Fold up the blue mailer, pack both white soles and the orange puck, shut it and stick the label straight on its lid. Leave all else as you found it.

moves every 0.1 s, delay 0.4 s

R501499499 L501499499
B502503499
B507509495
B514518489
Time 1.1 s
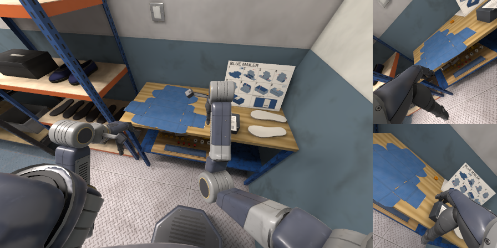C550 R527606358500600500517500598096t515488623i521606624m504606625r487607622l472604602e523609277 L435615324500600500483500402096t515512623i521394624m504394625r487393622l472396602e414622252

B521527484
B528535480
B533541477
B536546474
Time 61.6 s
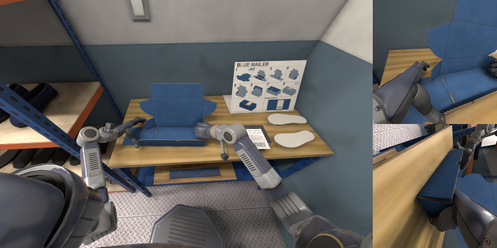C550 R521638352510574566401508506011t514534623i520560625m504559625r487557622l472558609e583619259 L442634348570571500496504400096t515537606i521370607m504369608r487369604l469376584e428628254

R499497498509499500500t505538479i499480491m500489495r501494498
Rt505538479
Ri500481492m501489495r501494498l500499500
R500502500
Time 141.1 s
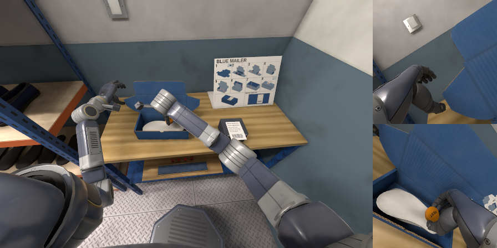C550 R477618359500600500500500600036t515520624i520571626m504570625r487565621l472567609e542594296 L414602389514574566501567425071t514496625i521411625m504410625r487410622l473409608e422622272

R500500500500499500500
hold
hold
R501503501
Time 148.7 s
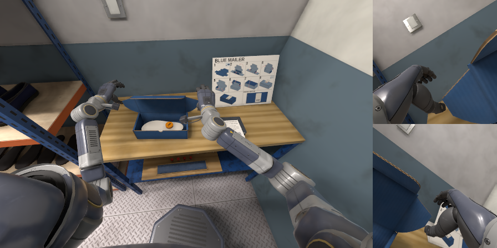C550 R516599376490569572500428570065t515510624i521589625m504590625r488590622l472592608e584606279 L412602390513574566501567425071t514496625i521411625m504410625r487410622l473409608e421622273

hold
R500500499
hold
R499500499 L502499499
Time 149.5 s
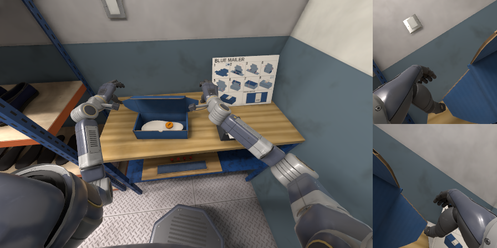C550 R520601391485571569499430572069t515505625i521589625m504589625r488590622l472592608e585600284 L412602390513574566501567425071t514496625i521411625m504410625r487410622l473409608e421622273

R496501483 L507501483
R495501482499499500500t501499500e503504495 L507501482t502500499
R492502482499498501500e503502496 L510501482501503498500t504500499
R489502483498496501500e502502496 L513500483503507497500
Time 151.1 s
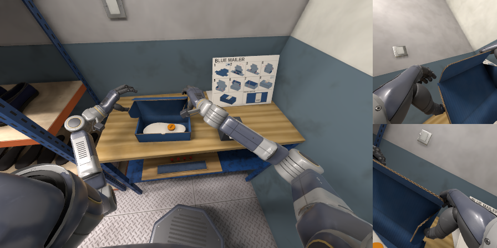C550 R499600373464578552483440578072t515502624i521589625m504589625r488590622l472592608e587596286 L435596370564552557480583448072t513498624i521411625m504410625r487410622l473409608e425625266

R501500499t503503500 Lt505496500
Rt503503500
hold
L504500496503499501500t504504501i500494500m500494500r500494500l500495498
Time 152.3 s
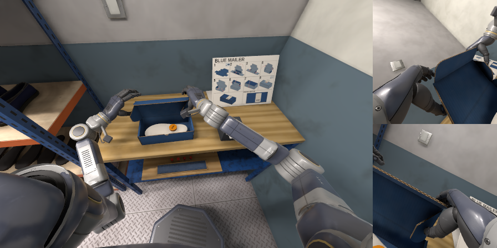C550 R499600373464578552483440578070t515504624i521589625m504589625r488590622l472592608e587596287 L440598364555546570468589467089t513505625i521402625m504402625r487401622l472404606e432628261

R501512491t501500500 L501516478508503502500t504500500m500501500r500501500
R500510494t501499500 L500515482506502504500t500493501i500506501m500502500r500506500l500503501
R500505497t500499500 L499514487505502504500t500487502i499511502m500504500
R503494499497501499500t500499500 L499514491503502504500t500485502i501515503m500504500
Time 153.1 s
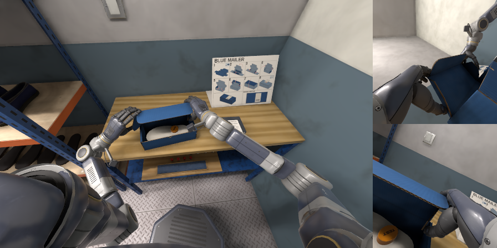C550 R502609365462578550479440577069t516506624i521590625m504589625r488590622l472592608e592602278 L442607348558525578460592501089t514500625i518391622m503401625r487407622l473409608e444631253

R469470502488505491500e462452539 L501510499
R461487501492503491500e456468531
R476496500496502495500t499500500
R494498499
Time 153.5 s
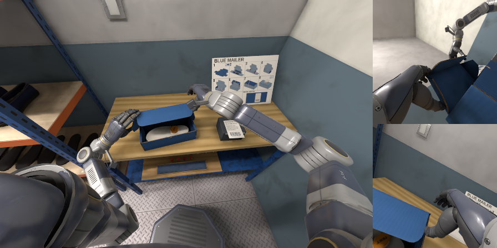C550 R505590365470588536482458589070t516505624i521589625m504589625r488590622l472592608e595582289 L441609348558524578460592502087t512493626i518387620m500395624r487407622l473410609e444631253

hold
hold
hold
hold
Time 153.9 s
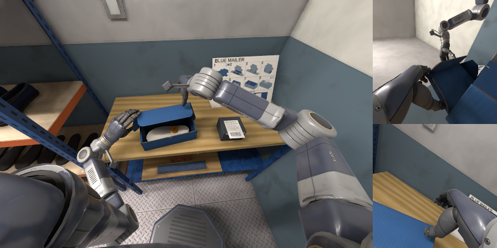C550 R494585365481594527482470594070t515504624i521589625m504589625r488590622l472592608e582567302 L441609347558524578460592502087t512492626i518387620m500394624r487407622l473410609e445631252

R498500500
hold
R499500500
hold
hold
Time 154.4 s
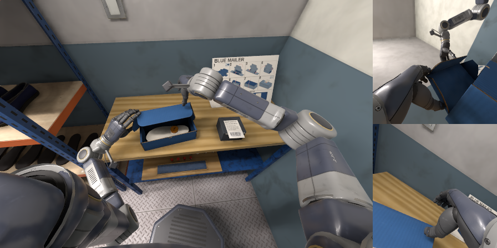C550 R494585365480594527482469593070t515504624i521589625m504589625r488590622l472592608e581567302 L441609347558524578460592502087t512492626i518387620m500394624r487407622l473409609e444631252

R520500505499496503500 L502507499
R538502511498493506500 L502505499
R542507513498492509500e536518476 L502503499
R535513513499493511500e529521476 L502502499
R525522513499494513500 L501503499
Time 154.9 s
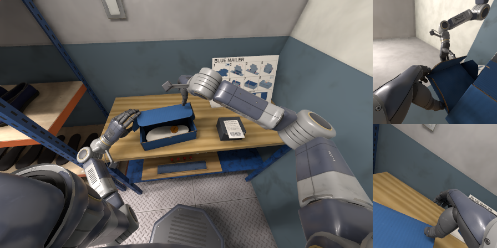C550 R495585365479594527481469593070t515504624i521589625m504589625r488590622l472592608e581567302 L441609347558524578460592502087t512492626i518387620m500394624r487407622l473409609e445631252

R515531513499495514500 Lm503509501
R507537513499496512500
R500539511499497508500
R492541508e489519497
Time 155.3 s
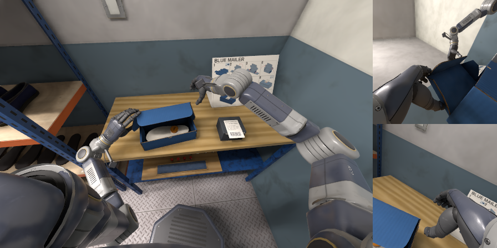C550 R511589371463591522476468592070t515504624i521589625m504589625r488590622l472592608e595575292 L441608347558524578460591502083t512493626i519390622m501398625r487407622l473409609e444631252

R487540506500500501500e487515500
R485527502e488511502
R484513498e490506503
R486505497e493503503
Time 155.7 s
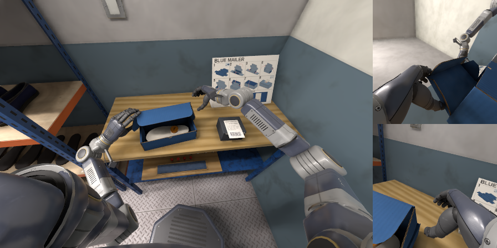C550 R512606377449584517475466591070t515504624i521589625m504589625r488590622l472592608e595589286 L441608347558524578460591502083t512493626i519391622m501399625r487407622l473409608e444631252

R490503496
R495506497
R498509498t501500500
R499510499
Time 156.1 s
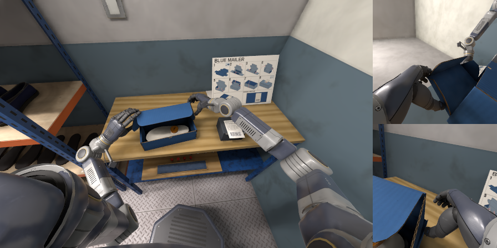C550 R506616378448584517476466591070t515504624i521589625m504589625r488590622l472592608e590594286 L441608347558524578460591502083t512493626i519391622m501399625r487407622l473409608e444631252

hold
Rt499498500
Rt499497500
R496507499t498497500
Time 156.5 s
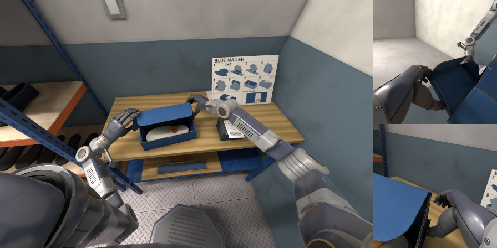C550 R504617377448584518476466591068t516506624i521589625m504589625r488590622l472592608e589595287 L441608348558524578460591502082t512493626i519392622m501400625r487407622l473409608e444631253

R495504499 L501505500
R493501499501499500500t498496500 L501504500
R494501499 L501503499
R496503499 L501502499
R498506498t502498501 L500497499
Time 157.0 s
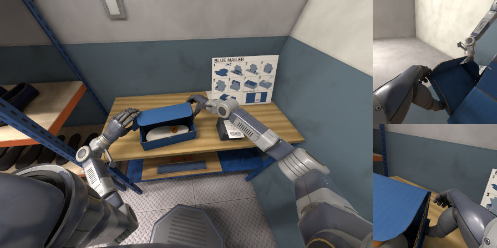C550 R505617377448584517476467591068t516506624i521589625m504589625r488590622l472592608e589594287 L441608348558524578460592502082t512493626i519391622m501400625r487407622l473408608e444631253

R498509498t502499501 L500491498498501502500
R498510498t502499501 L500490495493504507500
Rt502498500 L500491494488506511500t502500500m501502500r500502500l500499500
L501492495485508513500t502504499i501507501m501501500r500503500l499500500
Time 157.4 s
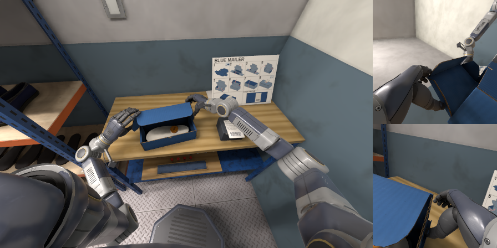C550 R503616377448584517474466591071t513503624i521589625m504589625r488590622l472592608e589594287 L441607347558524577460591502080t512493626i519393623m502402626r487407622l473408608e444631253

L502492495484508513500t501507499i501504501m500499500e471494511
R496509499 L502492495484508513500t501507499i501502500e469492512
L502493494485507512500t501506499i501501500
L504498497491505502500t501504499l501500500
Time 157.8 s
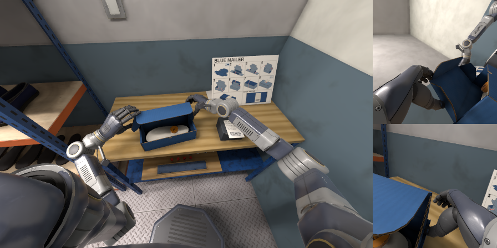C550 R504617377448584517475466591069t515505625i521589625m504589625r488590622l472592608e589594287 L441603346560536572452588496070t514491627i520404625m504407626r487407622l473408608e440631255

Rt501497500 L505503500497502491500t501503499i501500500
L505507501499501486500t501502500m500499500
L505507501500500485500t501502500
L506507501501501486500
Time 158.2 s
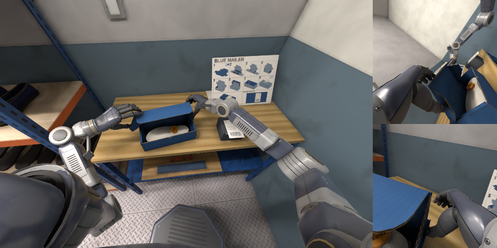C550 R504617378448584516474467591069t515505625i521589625m504589625r488590622l472592608e589594287 L442600342558562553435574484078t514499625i520405625m504406626r487410622l472408608e428628260

L506506502501501487500
L505506502501501488500
L505506501501501489500
L504507498502502494500
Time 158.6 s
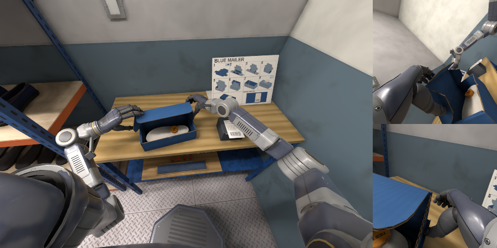C550 R504617378448584516474467591069t515505625i521589625m504589625r488590622l472592608e589594288 L445602342569553550448584483083t513503624i521404625m504405626r487410622l473408608e432629259

L504508493503502499500
L503509491502501502500
L503509491501501503500
L502507495r501501500
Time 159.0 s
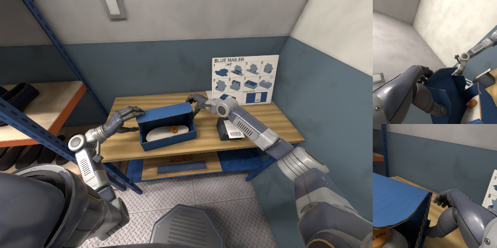C550 R504617378448584516474467591070t515505625i521589625m504589625r488590622l472592608e589594288 L447603343578539549464592486085t513504624i521403625m504405626r487410622l473408608e436630257

L501504499500500501500r501501500
Rt500496499 L500502501500500501500
L501502501r500501500
Lt501500500
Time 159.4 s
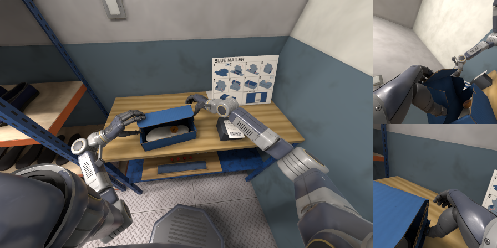C550 R504617378448584516474467591069t515505625i521589625m504589625r488590622l472592608e589594288 L449606339579537548463592490086t513504624i521403625m504403625r487408621l473408608e439630256

L501502500
L501505496499500502500
Rt501497501 L501509492499499504500
R498504498 L501511493499499504500
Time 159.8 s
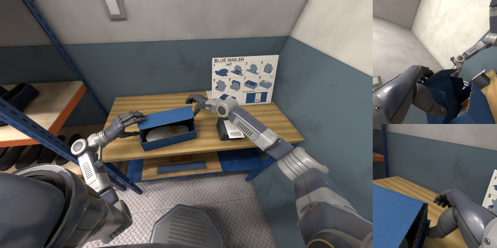C550 R504617378448584516474467591070t515504624i521589625m504589625r488590622l472592608e589594288 L449606338579538548462592491086t514504624i521403625m504403625r487407621l473408608e439630256

R500497499501499500500 L500512498m500502500
R509484497502499499500 L499509501r501502501
R522469493504498498500e520487494
R520458486507496495500t500502500e523481494 Lr501502501
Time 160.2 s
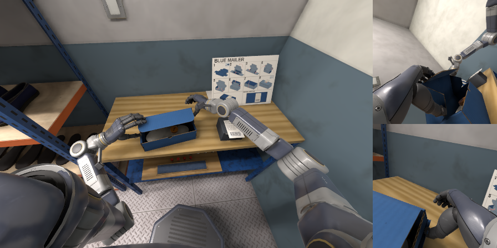C550 R504617378448584516474467591069t515505624i521589625m504589625r488590622l472592608e589594288 L449608336578541548459590490087t514505624i521403625m504402625r487406621l473408608e440631255

R508452479509494492500e519478498 Lr501501500
R495449480507497489500e510470509
R487450485503501487500e498461520
R471465487500503486500e483459528
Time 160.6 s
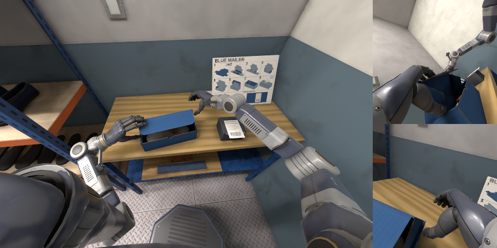C550 R510608375450585518471464589072t516502625i521589625m504589625r488590622l472592608e593591286 L449610335577541548458590491086t514501625i522402625m505399625r487404621l473408608e441631254

R457484487497503488500
R466496491497502492500
R486499497
R499500499
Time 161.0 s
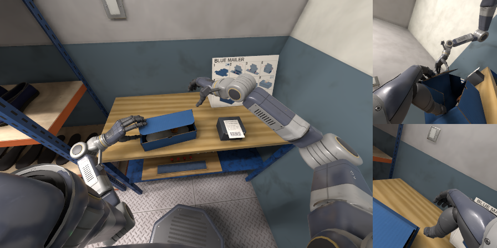C550 R507587368465591524462463585070t516504625i521589625m504589625r488590622l472592608e597578290 L449610335577541548458590491085t514501625i522402625m505399625r487403621l473408608e441631254

hold
L501504502
hold
R496502496t499506500i500493500m500493500r500494500l501491501 L501505502
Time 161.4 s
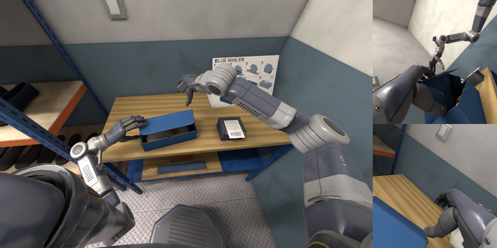C550 R496585365475594522461469587070t516504625i521589625m504589625r488590622l472592608e588569299 L449610335577541548458590491085t514501625i522402625m505399625r487403621l473408608e442631254

R485507485500499500500t499511500i500488500m500488500r500488500l501487501 L502507501
R476511476500498500500t500511500m500489500r500489500l500494500 L502508501
R473512473500498500500t500503500i500495500m500495500r500495500l500496500e490505504 L502507502
R473512473500498500500t500503500i500498500m500498500r500498500e487504505
